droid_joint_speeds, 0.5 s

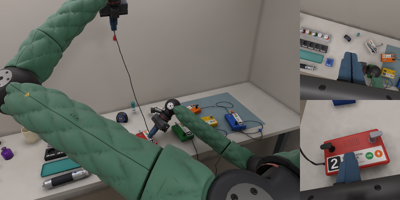R joints 34 -7 -29 77 52 -88 119, 798 235 43, -11 71 -70, 99 16 1, 0. L joints 109 48 -81 91 81 -96 -136, 880 327 635, 46 7 -89, 6 -100 -5, 1. Torso joints 738. Camera -66 406 845, 82 -18 -54, -26 -96 -8

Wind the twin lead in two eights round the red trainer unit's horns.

[0.00, 0.00, 0.00, 0.00, 0.00, 0.00, 0.00, 1.00, -0.06, -0.23, -0.07, -0.40, -0.08, 0.15, -0.16, 1.00, 0.000]
